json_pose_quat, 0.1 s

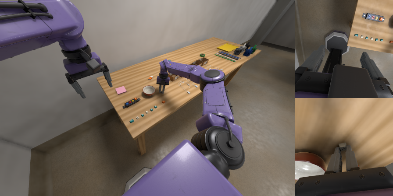R 517 -480 19, -18 18 -97, -71 -70 0, 15. L 460 -52 325, 0 0 -100, 0 -100 0, 94. Camera 114 -46 585, 54 -39 -74, -59 -81 0
{"right": {"position": [0.517, -0.480, 0.019], "rotation": [0.049, -0.915, 0.382, 0.121], "gripper": 0.015}, "left": {"position": [0.460, -0.052, 0.325], "rotation": [0.000, -1.000, 0.000, 0.000], "gripper": 0.094}}

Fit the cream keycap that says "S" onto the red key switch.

{"right": {"position": [0.516, -0.480, 0.026], "rotation": [0.048, -0.915, 0.382, 0.121], "gripper": 0.010}}
